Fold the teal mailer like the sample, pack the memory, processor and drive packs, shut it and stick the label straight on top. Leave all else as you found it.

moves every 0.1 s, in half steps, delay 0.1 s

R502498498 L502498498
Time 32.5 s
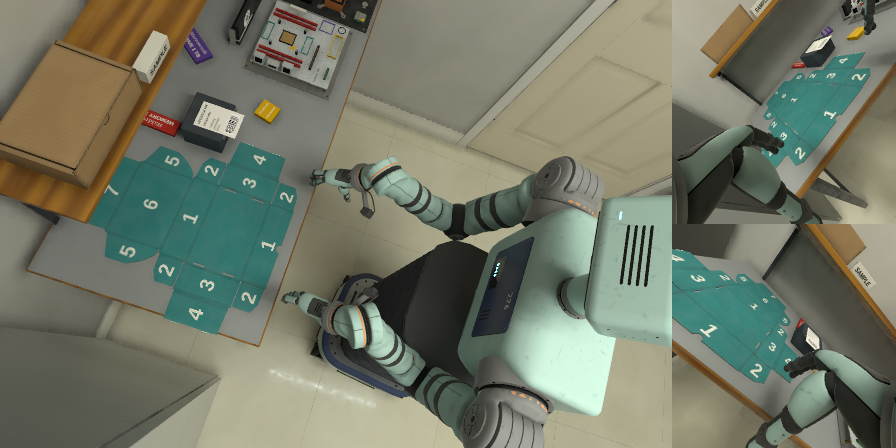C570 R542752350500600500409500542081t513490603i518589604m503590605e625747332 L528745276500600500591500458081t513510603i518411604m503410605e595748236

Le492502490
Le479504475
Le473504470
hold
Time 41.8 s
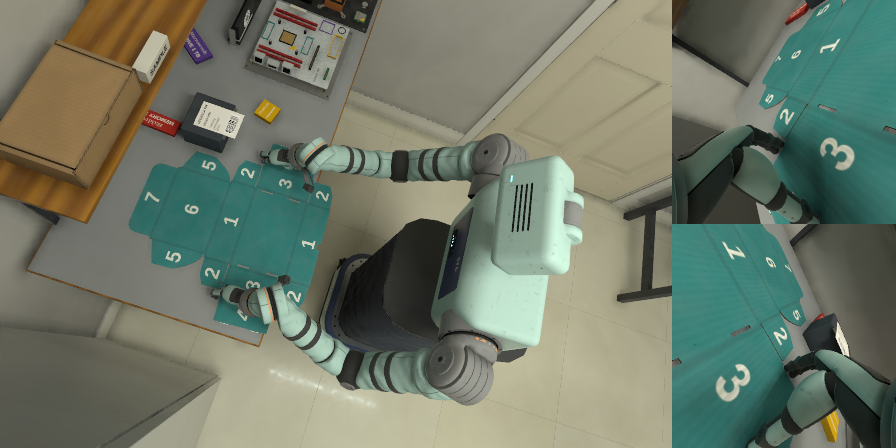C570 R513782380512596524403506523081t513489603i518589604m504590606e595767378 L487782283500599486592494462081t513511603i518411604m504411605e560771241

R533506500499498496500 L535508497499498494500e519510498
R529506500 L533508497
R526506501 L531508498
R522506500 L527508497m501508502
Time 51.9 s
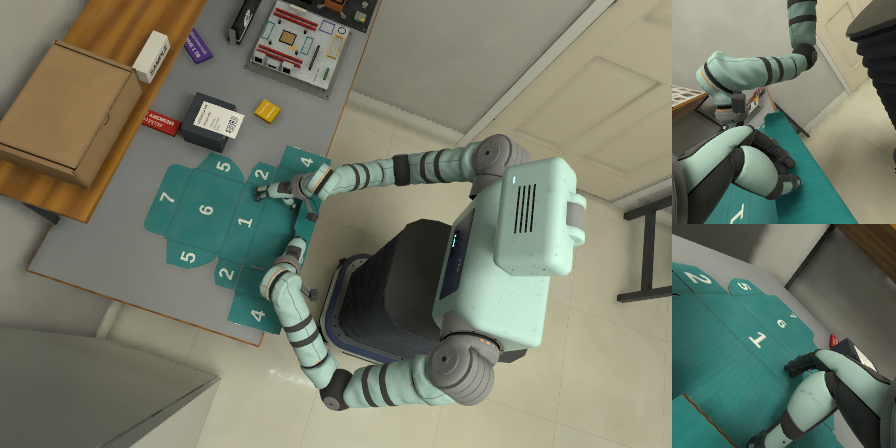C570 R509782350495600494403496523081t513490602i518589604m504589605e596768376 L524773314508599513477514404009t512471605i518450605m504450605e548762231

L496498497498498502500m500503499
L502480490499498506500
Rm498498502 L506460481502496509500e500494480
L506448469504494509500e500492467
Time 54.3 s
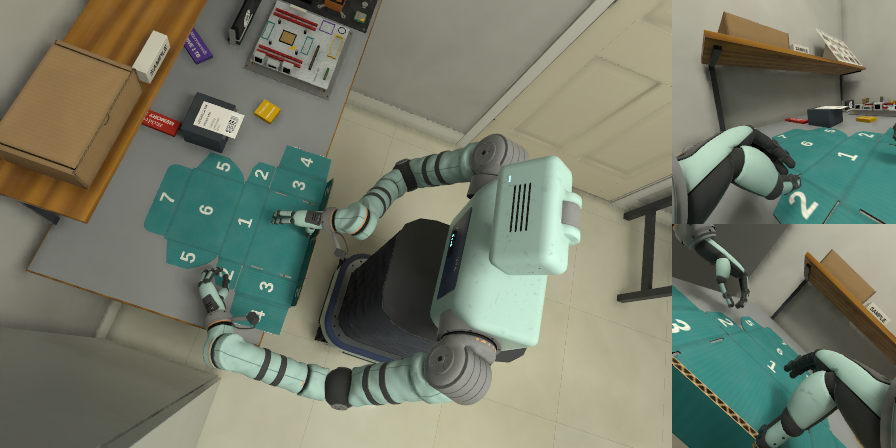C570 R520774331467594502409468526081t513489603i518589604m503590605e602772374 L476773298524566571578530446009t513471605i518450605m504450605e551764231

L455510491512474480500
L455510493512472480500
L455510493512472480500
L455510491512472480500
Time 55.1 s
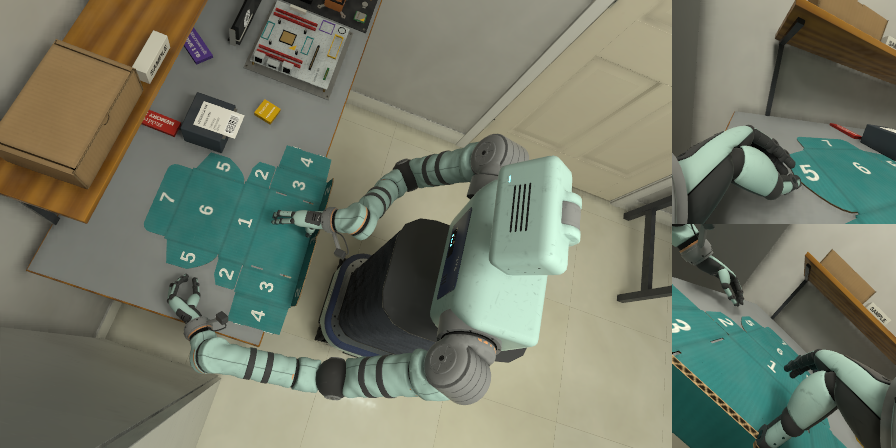C570 R520774331467594502409468526081t513489603i518589604m503590605e602772374 L458777295512548587597513479009t513471605i518450605m504450605e547762237

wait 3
L504494501
hold
L504494501
hold
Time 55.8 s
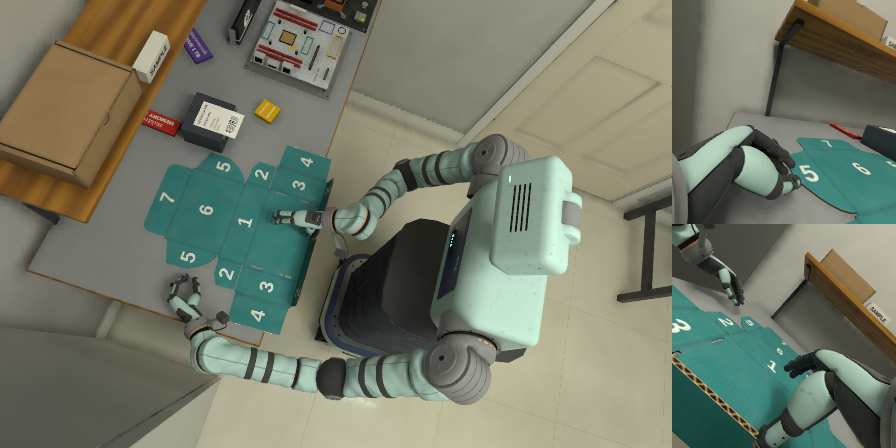C570 R520774331467594502409468526081t513489603i518589604m503590605e602772374 L458776295512548587597513480009t513471605i518450605m504450605e547762237

hold
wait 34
R500512500500502500500 L501498504
R500524500 L498498510500502500500
R500522500 L500496510
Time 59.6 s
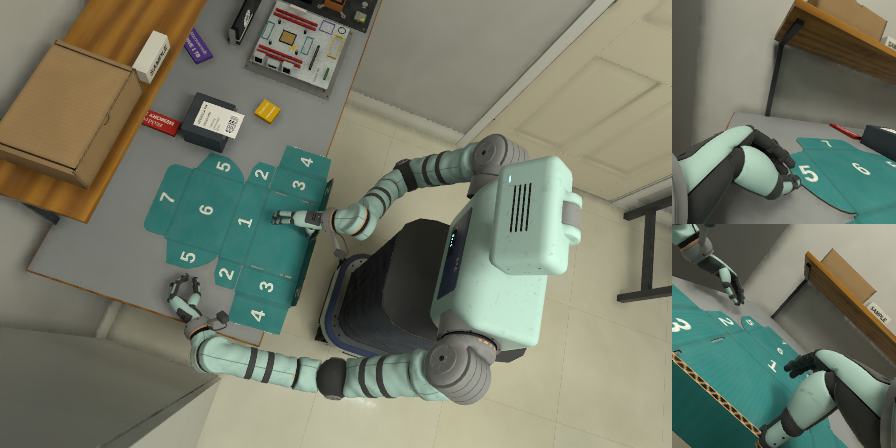C570 R520776331467594502409468527081t513489603i518589604m503590605e603772374 L458776295512548587597513480009t513471605i518450605m504450605e547762237

R502518502 L504496511
R502514500 L508498520501502496500
R502510500 L510498531502506492500
Rt500501500 L512496543504508489500
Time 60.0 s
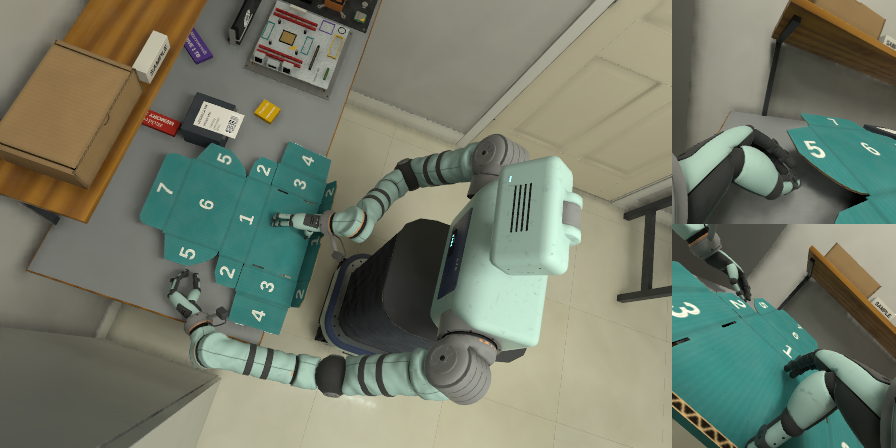C570 R519780331467595502409468527081t513489603i518589604m503590605e604772374 L458776298514548587597512478009t513471605i518450605m504450605e546761239

L514496554505510485500
L515496558506514481500
L512492560506516479500
L512488553507516477500
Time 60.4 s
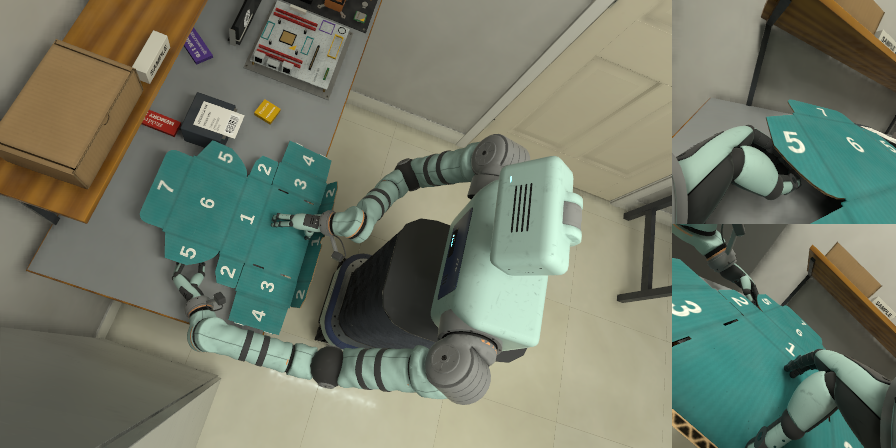C570 R520780331468595502409468527081t513489603i518589604m503590605e604772374 L461776309526542587595501470009t513471605i518450605m504450605e542758245

Rt500502500 L511484545507514477500
R500506502500500498500 L512480531506512481500
R500508502499500494500 L513478517504510489500
R498510502496498489500t499502500m502498501 L515490507507512495500t501499500
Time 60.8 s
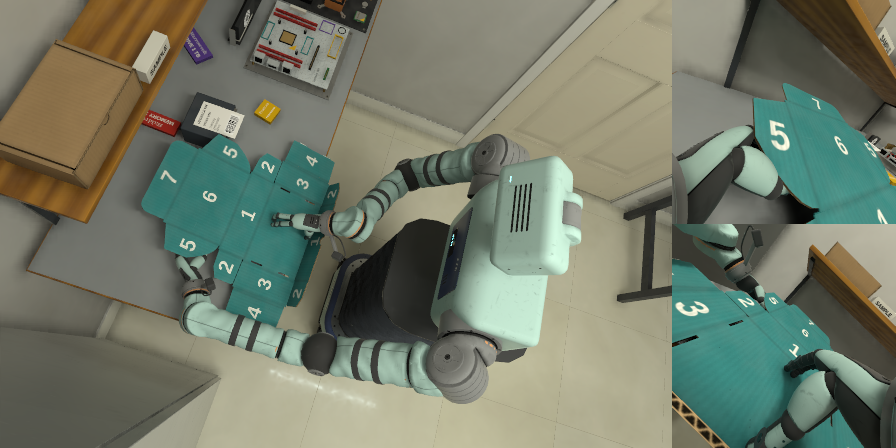C570 R519780331468595502409469527081t513489603i518589604m502591605e604772374 L464773319542531585591488460009t512471605i518450605m504450605e536750251

R496514501493498482500t499503501e486494499 L516504501508518500500
R493518503494498478500t500504501m503496501e476488505 L518508500505520507500
R493520503494498478500t500505502m503496502e473484511 L518508500499518516500
R493522503492496478500t500507502m503496502e476486507 L516506499500518522500t502502500
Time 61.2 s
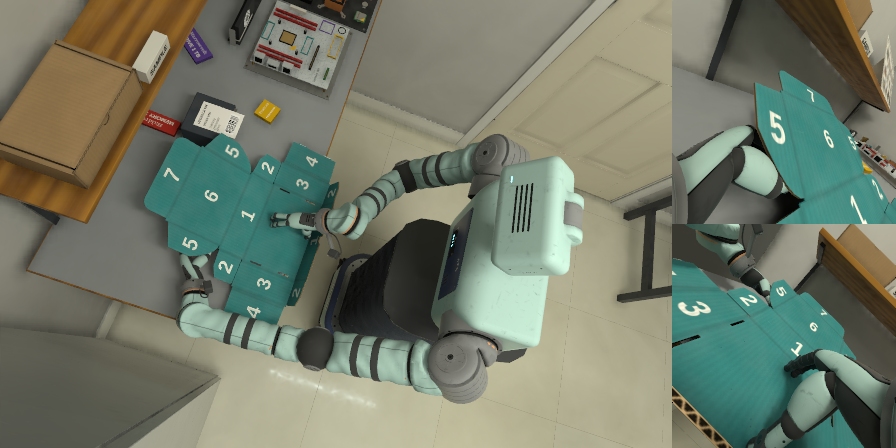C570 R519781331480598499406481528081t513489602i518589604m502591604e600771373 L468773319553526581585490448006t512469604i518450605m504450605e533745254

R495524503492496478500t500508502e480486508 L515500499501518527500t502503500
R498522502e488490510 L514490501498518530500
R500520500499498496500m503496502e496496509 L512478500496518530500t502504501
Rt499508501 L513472498496518528500
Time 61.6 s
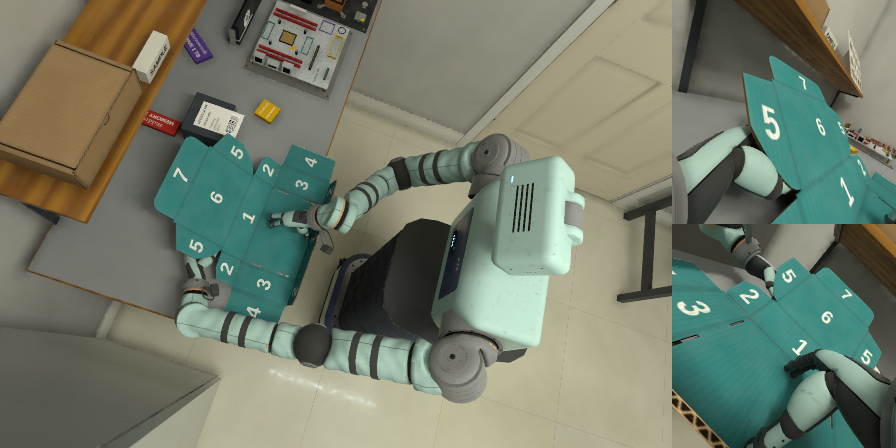C570 R518782331493600494404495528081t514488603i518589604m503590605e596768373 L471774319558537573577506436007t512470604i518450605m504450605e531742255

Rt498507501 L514468501496520528500
Rt498506500 L514468501491522527500t503502501
Rt498505500m504495502 L516470499485522523500
Rt498506501 L518472500483522521500t504500500
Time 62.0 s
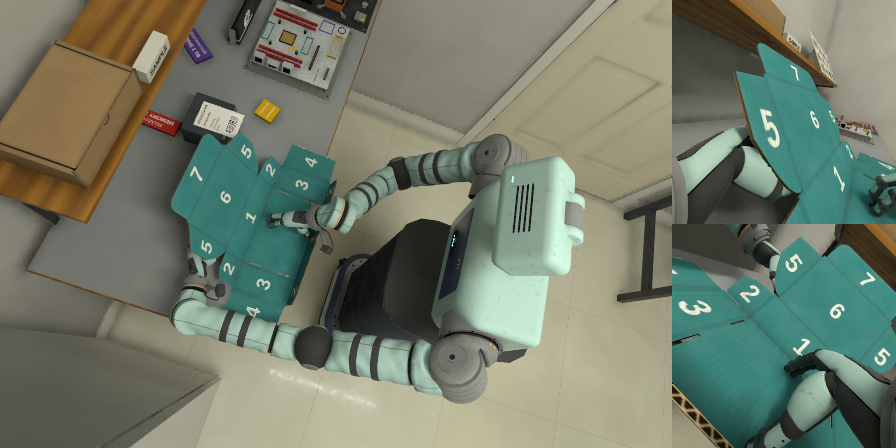C570 R518782331493600495404495528081t514489602i518589604m502591605e595768373 L474769318559552562564518425010t512473605i518450605m504450605e531742254

Rm504494502 L521472498483522521500
Rt497507502 L526476495484522519500t503499500
L532480492484522519500t503499500
L541486488486516520500
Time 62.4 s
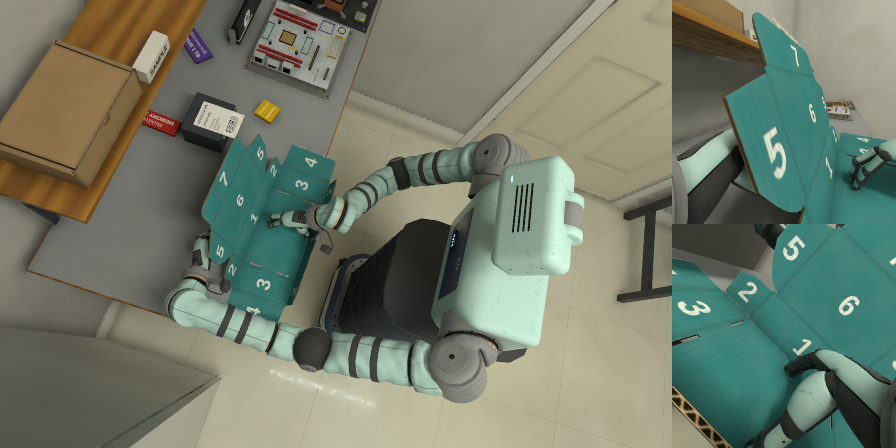C570 R518782331494600495404495528081t513488602i518589604m504590605e595768373 L479764317558568545547517413009t513472605i518450605m504450605e531742253

R502518500 L548492485490510520500
L550504484494498519500
Rt497507501m501495502 L550514484500484520500
L544518484508480520500t501503501e571574472
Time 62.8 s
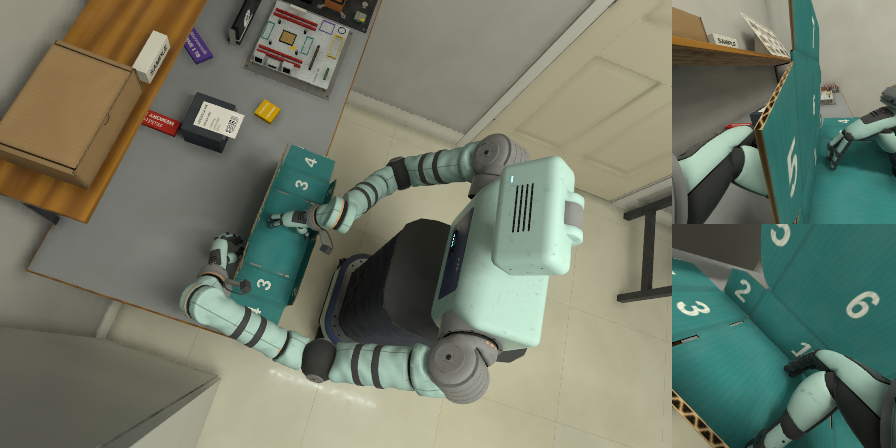C570 R518782331494600494404495527081t513488602i518589604m505590605e595768373 L489763314548580535539516409006t514469604i518450605m504450605e537752246

L533516486511480518500e570564486
Rm501494501 L518512493508486510500t500504501
L504506499
Rm500493501 Lt500507502
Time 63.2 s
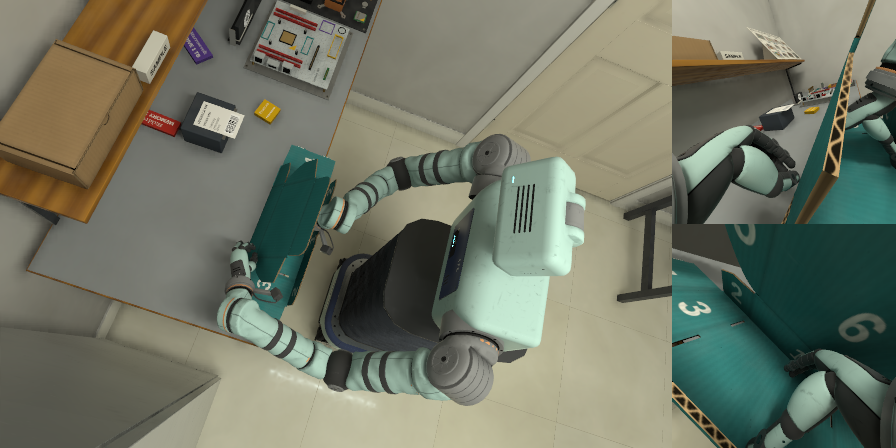C570 R519782331494600494404496527081t513489602i518589604m504591606e595768373 L495766311532584545548527416004t514467603i518450605m504450605e550765242

Lt500509502
Lt500510503
Lt500511503m500499500
L491506494497504504500t500519502i500494500m500494500
Rm500493500 L475510485494508511500t500527501i500488500m500488500
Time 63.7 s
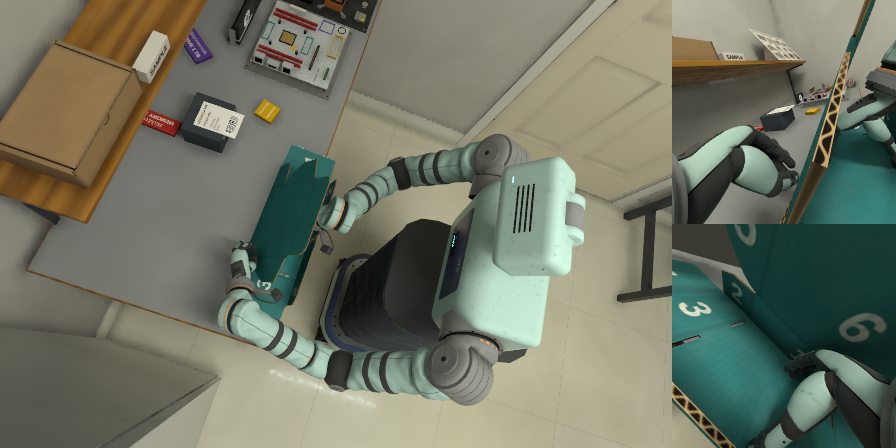C570 R518782331494600494404495527081t512489602i518589604m504591606e595768373 L495766311532583545548527416004t513466604i518450605m504450605e550765242

Rm500492500 L462514474495512513500t500535499i500484500m500485500
L456518465497514514500t498537497i500485500m500485500
L453520458498514512500t497533497
L458520457498514510500t499526497m500495500
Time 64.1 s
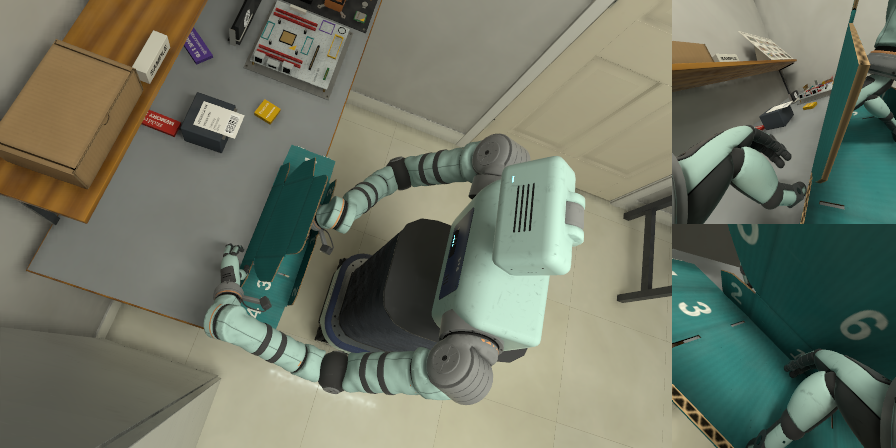C570 R518782331494600494404496527081t513489602i518589604m504590605e595768373 L488768306528587540538528412038t513486604i518435605m504435605e545761240

L467520452498512508500t501517497
Rm500494502 L478514449498510508500t499510498
L484508448498510508500t501490502
Rm500495502 L486508448498508508500t501484503
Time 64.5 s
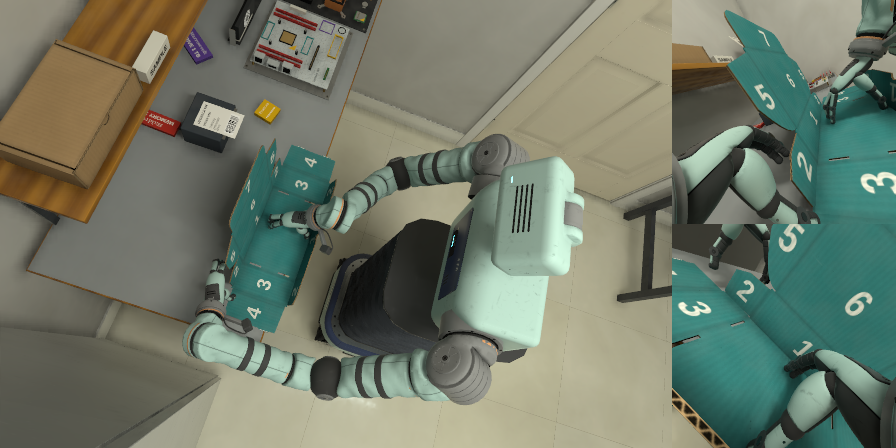C570 R518782331494600494404496527081t512488602i518589604m504589605e595768373 L481773293525590536526530408067t512510601i518430605m503430605e541755236

L482508456494508507500t502484503i500501500
L477510465486508507500t500490501
L470514476478506508500
Rt499506501 L466514487474502509500
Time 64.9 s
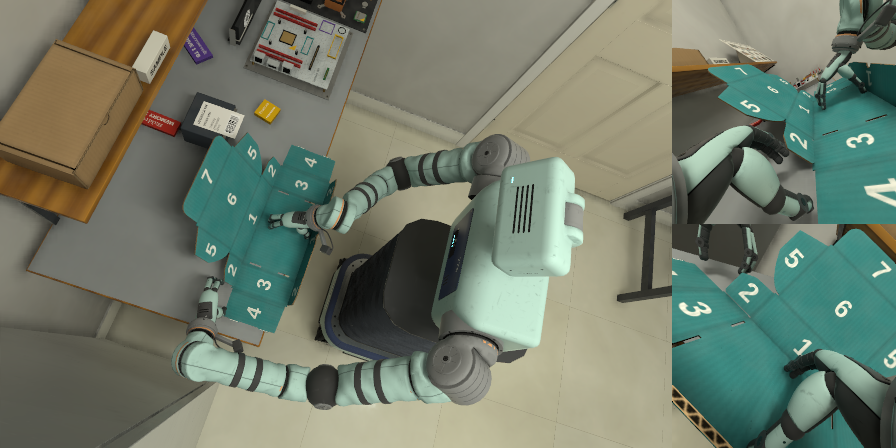C570 R518782331494600494404496527081t512488602i518589604m503589605e595768373 L477775284523593530519526405051t513494605i518430605m503430605e538752233

L473510494478502508500
Rm501496502
hold
hold
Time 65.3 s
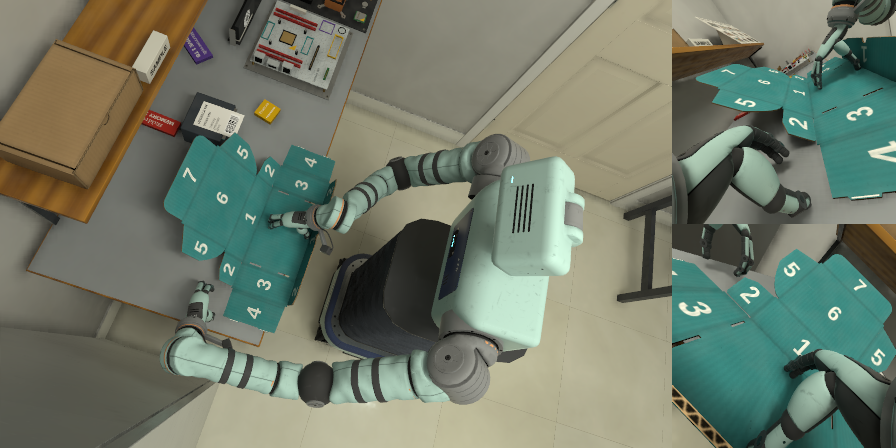C570 R518782331494600494404496527081t512488602i518589604m503589605e595768373 L471778282519597517516514402049t513491605i518430605m503430605e534747235

hold
hold
L498500502
Rm500496502 L498502502
Rt499506501
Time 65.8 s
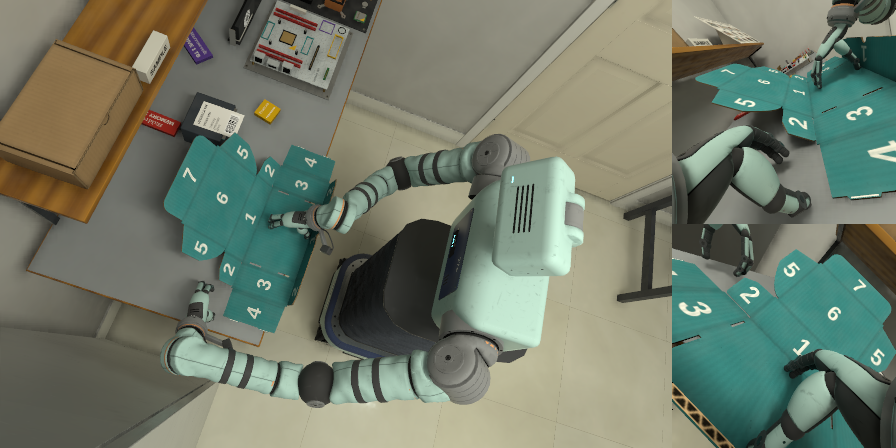C570 R518782331494600494404495527081t512489602i518589604m504589605e595768373 L471778282519597517516514402049t513491605i518430605m503430605e534747235

Rm500497502
hold
hold
hold
Rm500497501
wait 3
Rt500506501m500498501
hold
hold
Rm501498500
hold
hold
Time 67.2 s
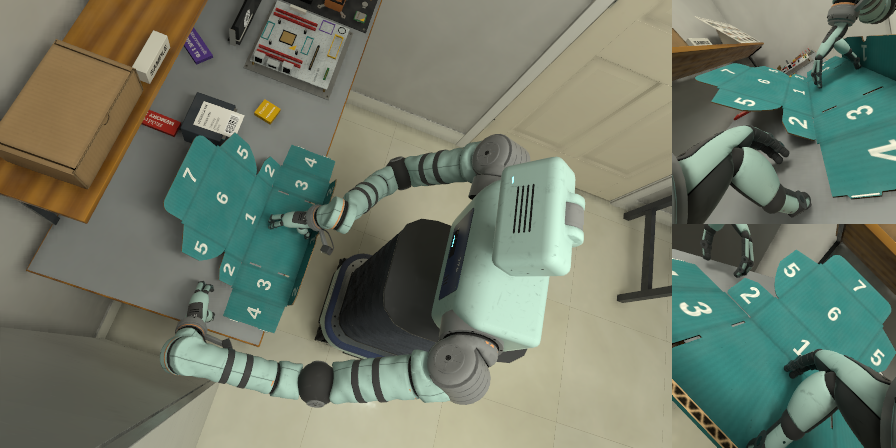C570 R518782331494600494404495527081t512489602i518589604m503589605e595768373 L471778282519597517516514402049t513491605i518430605m503430605e534747235

Rm500498501
L500498502
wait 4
Rm500499502 L494502521498504500500
L488504538498510500500
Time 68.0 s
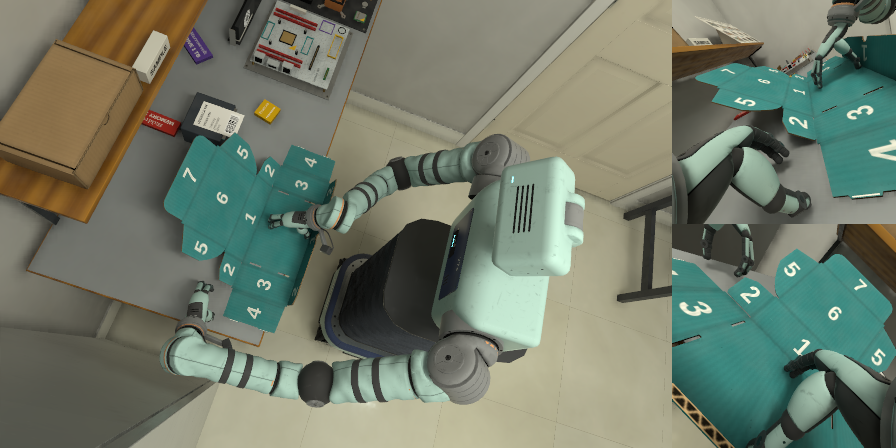C570 R518782331494600494404496527081t513489602i518589604m504589605e595768373 L471778282519597517516514402049t513491605i518430605m503430605e534747235

L496504540
L507504536
L511502535
L516498532
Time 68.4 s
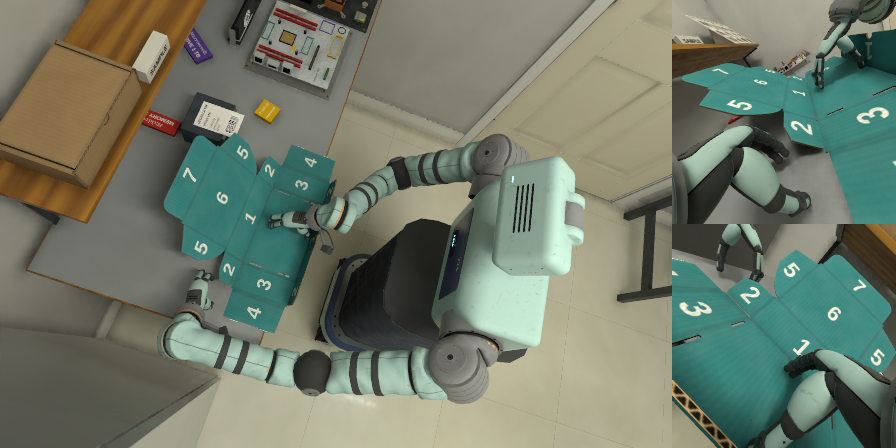C570 R518782331494600494404495527081t513489602i518589604m504589606e595768373 L471779290520597515512513402049t513491605i518430605m503430605e531744242

Rt500505501 L533488511e524534493
L553480490
L561482480502500500500
L562490478502500502500
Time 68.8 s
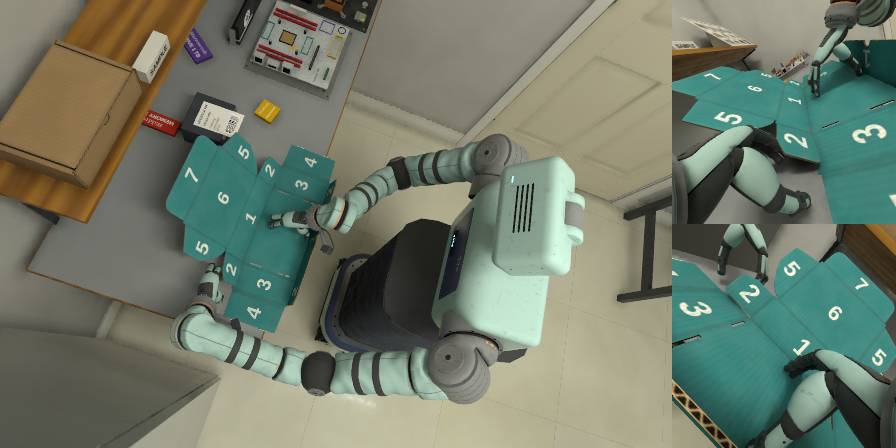C570 R518782331494600494404495527081t513489602i518589604m504589606e595768373 L478777292519597515512513402049t513491605i517430605m503430605e537751239

L560498488499500504500
L557500499498500508500
Rm500499500 L553500511496500511500
L549500522493500513500i501500500e536528501
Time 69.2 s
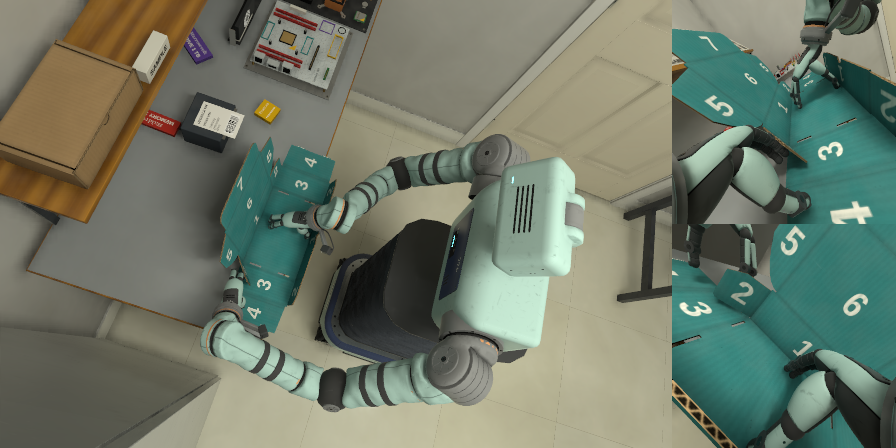C570 R518782331494600494404495527081t512489602i518589604m503589606e595768373 L491776289514598515513513402049t513491605i517430605m503430605e547760231

Rm501500500 L542498535493500515500i501500500
Rm500500501 L536496544492498517500
L525496550494498517500
Rt501505501m500500501 L514498554499500514500
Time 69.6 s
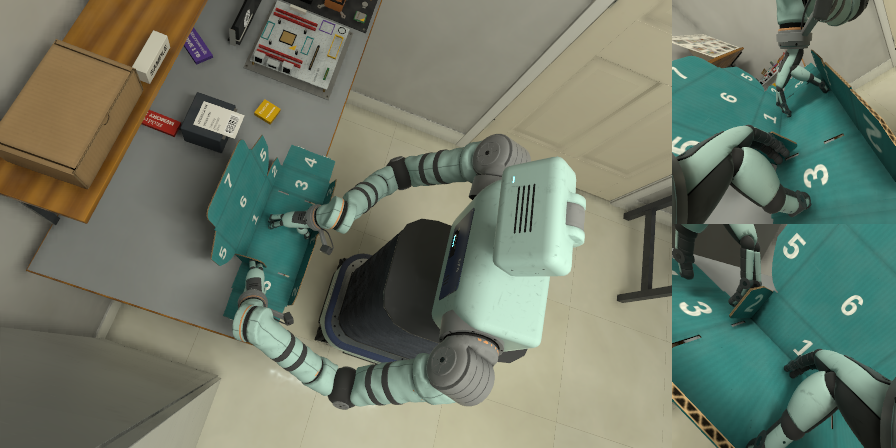C570 R518782331494600494404496527081t513489602i518589604m504589605e595768373 L500776296502600509513509401048t513491605i518431605m503430605e553766232

L501502553500500512500e506510540
Rt501505501 L494506550498500512500e504506542
L489512545498500510500
L484512538499500506500
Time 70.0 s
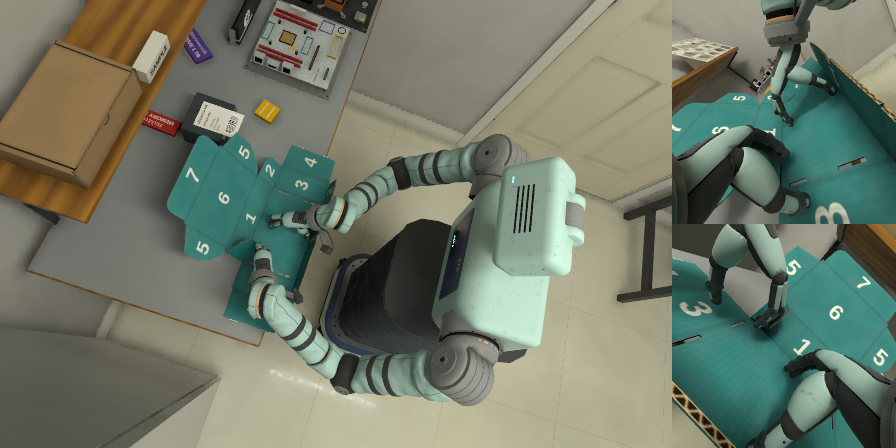C570 R518782331494600494404496527081t513489602i518589604m504589605e595768373 L501776307491599508512509401048t512491605i518431605m503431605e555768241

L490508520499500504500
hold
Lm500499500
hold
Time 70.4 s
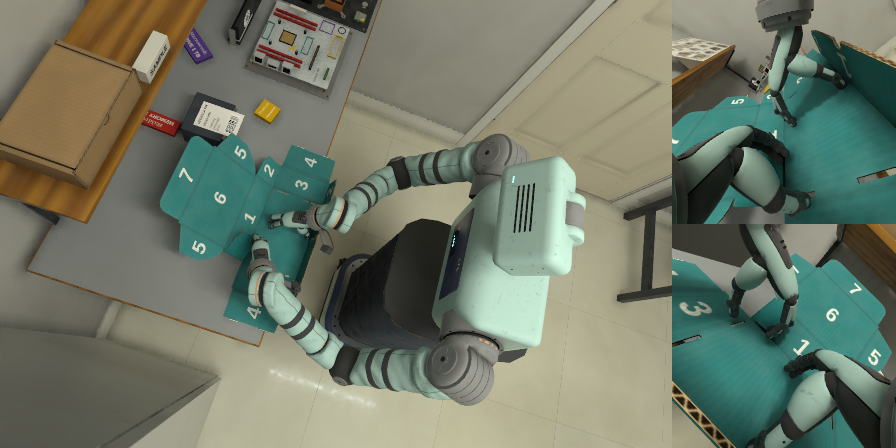C570 R518782331494600494404496527081t513489602i518589604m504589605e595768373 L499778312488599507512509401048t512491605i518431605m504431605e555768244

hold
Lm500499500
hold
Rm500501501 L498498502
hold
L498500500
hold
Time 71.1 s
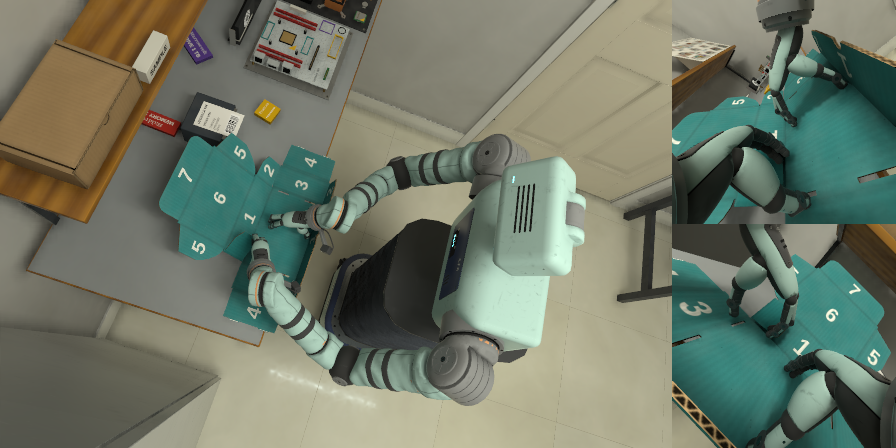C570 R519782331494600494404496527081t513489602i518589604m504589605e595768373 L499778312488599507512509401048t512491605i518431605m504430605e554767244

Rt500505501 Lm500499501
hold
hold
Rm499501501 L503478496498502498500
